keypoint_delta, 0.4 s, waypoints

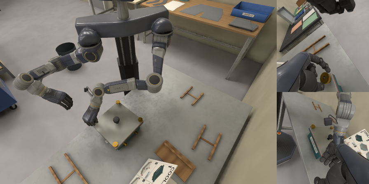R -468 675 498, -1 100 0, 100 1 -4, 40, tips 15 19 124, 21 74 126, 4 74 125, -13 75 122, -28 76 109. L -326 787 436, 0 100 0, 62 0 79, 6, tips -3 -31 124, 32 -60 125, 7 -44 69, -10 -42 62, -21 -41 56. Base. Camera 916, -4 76 65, 100 5 0

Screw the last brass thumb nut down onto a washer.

R500500500496500500505500500t500500500i500499500m500500500r500500500l500500500 L500500500509500512491500489t517510500i483491500m500500500r500500499l500500500 B500500500
